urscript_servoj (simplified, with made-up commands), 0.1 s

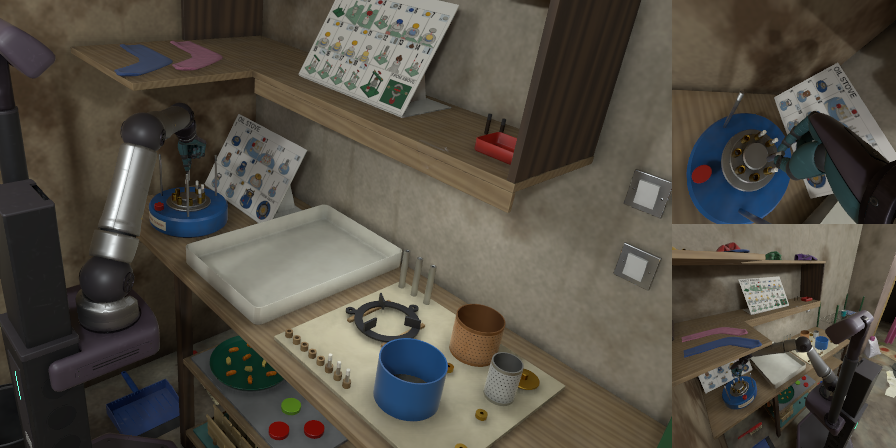R joints -38 37 11 65 -10 43 4, 526 474 208, 0 -1 -100, 71 71 -1, 0, tips 15 38 124, 16 57 125, 7 45 63, -10 42 56, -22 42 51. Torso joints 567. Base. Camera -363 -1188 1008, 61 64 -46, 75 -65 9
servoj([-0.6563, 0.6385, 0.1961, 1.1304, -0.1678, 0.7464, 0.0762])
rq_move(255)
set_thumb([0.015, 0.038, 0.124])
set_index([0.016, 0.057, 0.125])
set_middle([0.007, 0.045, 0.063])
set_ring([-0.010, 0.042, 0.056])
set_little([-0.022, 0.042, 0.051])
set_torso([0.567])
set_base([0.000, 0.000, 0.0000])

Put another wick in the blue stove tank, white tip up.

servoj([-0.7200, 0.7541, 0.2116, 1.0106, -0.1848, 0.7479, 0.0678])
rq_move(254)
set_thumb([0.018, 0.050, 0.120])
set_index([0.018, 0.047, 0.121])
set_ring([-0.011, 0.042, 0.056])
set_base([0.000, 0.000, -0.0002])
